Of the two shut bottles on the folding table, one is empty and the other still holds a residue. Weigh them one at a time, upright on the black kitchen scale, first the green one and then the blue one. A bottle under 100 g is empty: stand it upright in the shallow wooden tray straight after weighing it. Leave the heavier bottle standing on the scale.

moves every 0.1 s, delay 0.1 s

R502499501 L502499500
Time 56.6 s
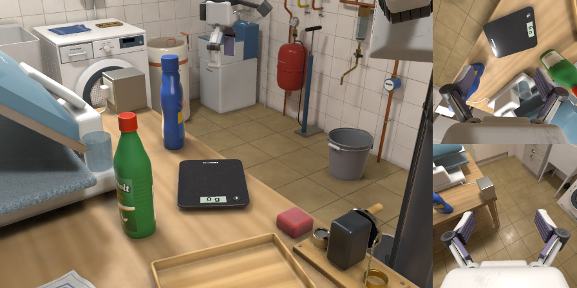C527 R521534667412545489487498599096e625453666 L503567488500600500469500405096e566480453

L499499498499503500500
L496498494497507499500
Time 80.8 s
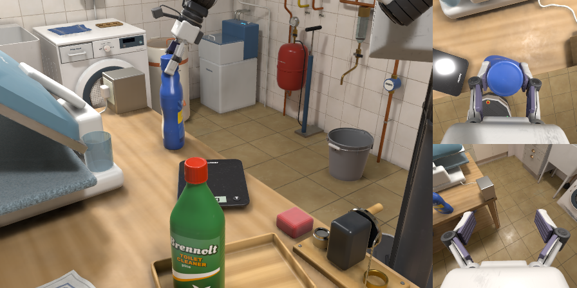C527 R521534667412545489487498599096e625453666 L466587543454587483466500594047e540480536

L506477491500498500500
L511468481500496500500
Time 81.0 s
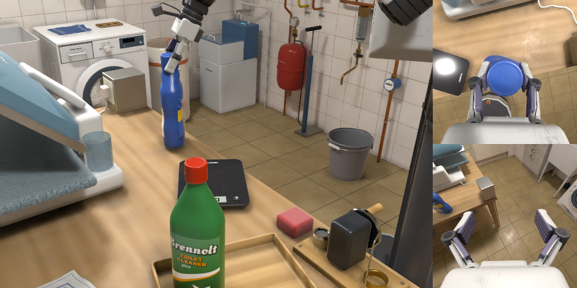C527 R521534667412546489486498599096e625453666 L466584542454587483466500594047e541478535

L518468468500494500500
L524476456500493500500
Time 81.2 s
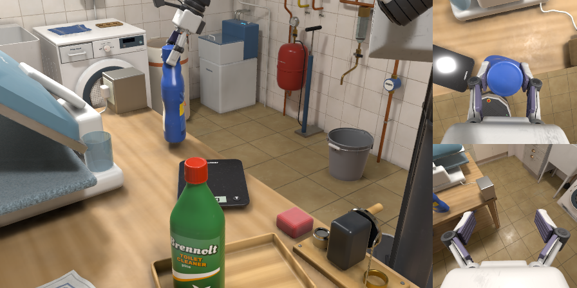C527 R521534667412545489486498599096e625453666 L469576536455587481462500592049e546471528

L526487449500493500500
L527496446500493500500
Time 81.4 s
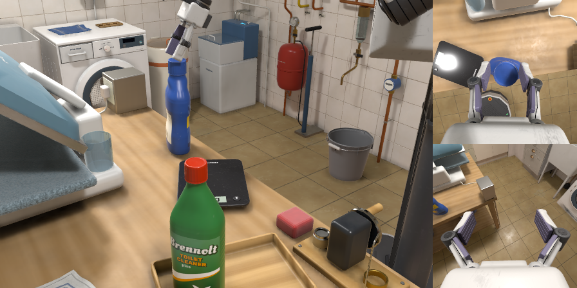C527 R522534667412545489486498599096e625453666 L475573526455587480458499591049e549467518

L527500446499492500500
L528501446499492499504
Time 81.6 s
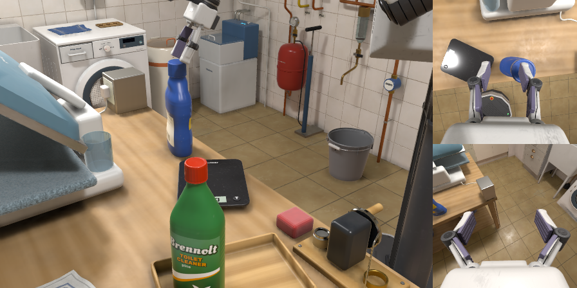C527 R521534667412545489486498599096e625453666 L479572518456587479455499589049e550466511

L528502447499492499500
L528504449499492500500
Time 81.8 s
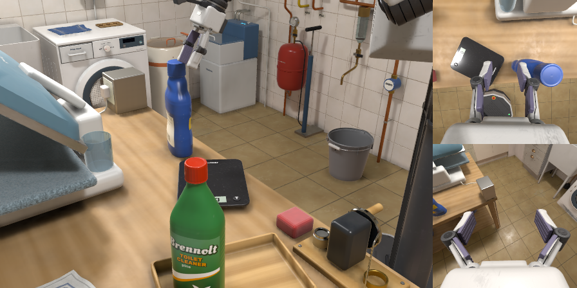C527 R521534667412545488486498599096e625453666 L484573507458587476450499587043e552465498

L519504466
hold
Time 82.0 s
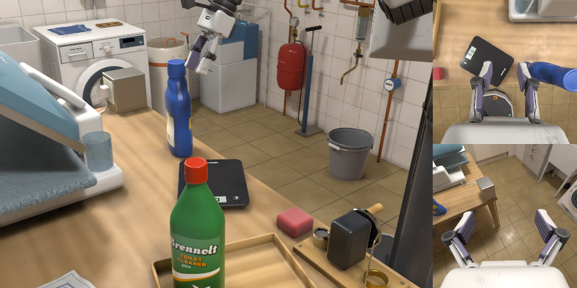C527 R521534667412545488486498599096e625453666 L489574497458587475446499584043e555468481

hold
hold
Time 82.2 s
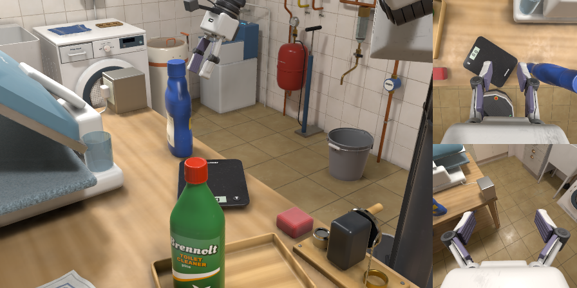C527 R521534666412545489486498599096e625453666 L490574495459587474445499584043e556470476

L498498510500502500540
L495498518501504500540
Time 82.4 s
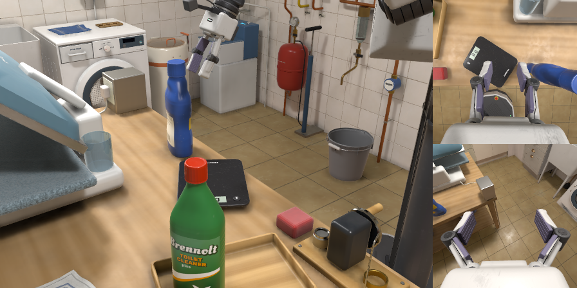C527 R521535667412546489487498599096e625453666 L489574496459587473445500584043e556470477

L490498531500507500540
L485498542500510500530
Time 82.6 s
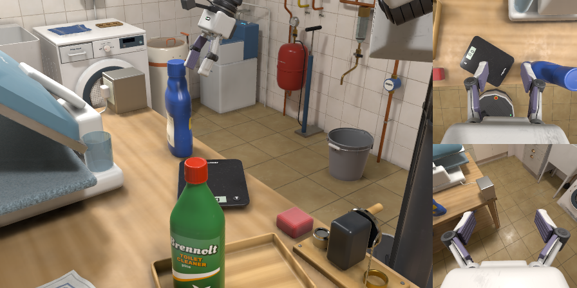C527 R521534667412546489487498599096e625453666 L488574501458587475448499586067e555468482

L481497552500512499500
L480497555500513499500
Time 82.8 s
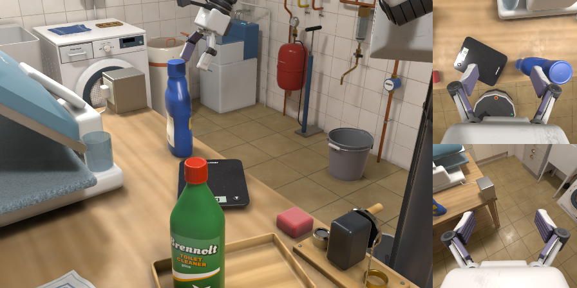C527 R521534667412546489487498599096e625453666 L484574510457587478455500589086e552466494

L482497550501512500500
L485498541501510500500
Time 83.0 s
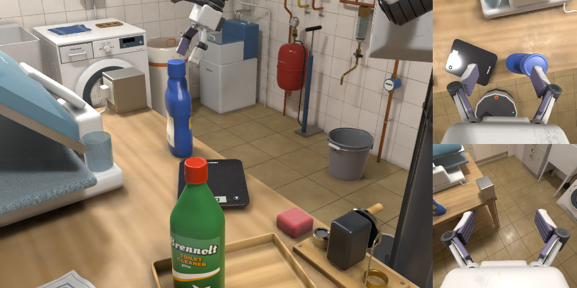C527 R521534667412546489487498599096e625453666 L480573521456588481463501593086e551465508

L490498528501507500500
L494498518501505500500
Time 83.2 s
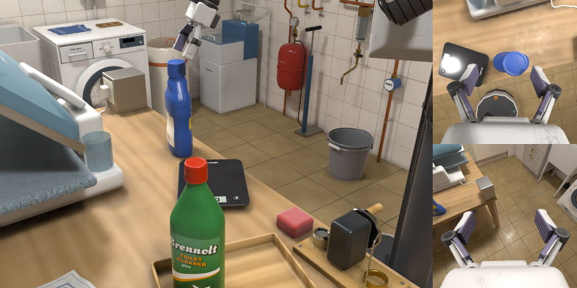C527 R521534668412546489487498599096e625453666 L476573531455588484469502595086e550466520

L497499508
hold
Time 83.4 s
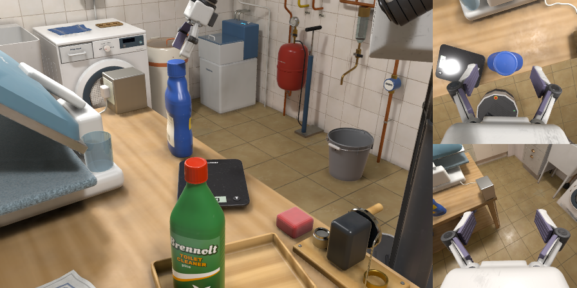C527 R521534667412545489487498599096e625453666 L475573533455588485471501596086e550466522

hold
hold
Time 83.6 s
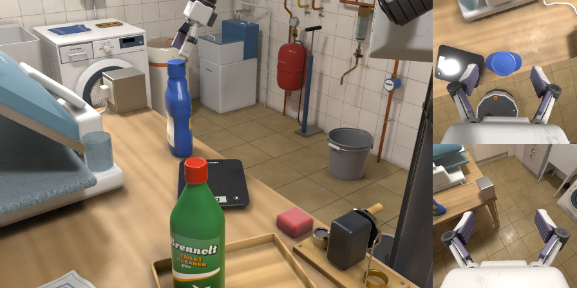C527 R521534667412546489487498599096e625453666 L475573533455588486471501596086e550466522

hold
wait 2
L502499499
